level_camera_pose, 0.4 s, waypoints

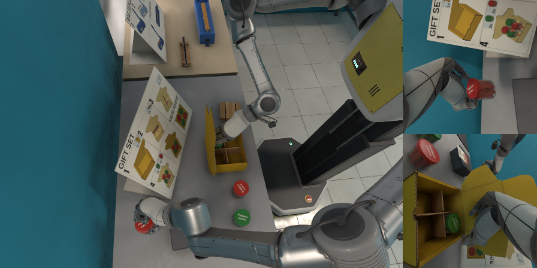R 112 812 421, -42 86 29, -64 -6 -77, 37, tips 13 14 134, 16 87 135, 7 47 79, -11 44 71. L -142 798 90, -39 83 -39, 75 4 -66, 32, tips 13 -19 134, 16 -86 135, 7 -49 67, -11 -47 60. Base. Camera 1734, 4 89 46, 100 -5 0
R528703355458586529436494423037t500500500i500500500m500500500r500500500 L465700272461583461575504434032t500500500i500500500m500500500r500500500 B500500500

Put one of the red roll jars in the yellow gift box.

R533696361474596509426486434017t502513500i500485500m500500501r500500501 L485685267462584460576503435017t501484497i502517498
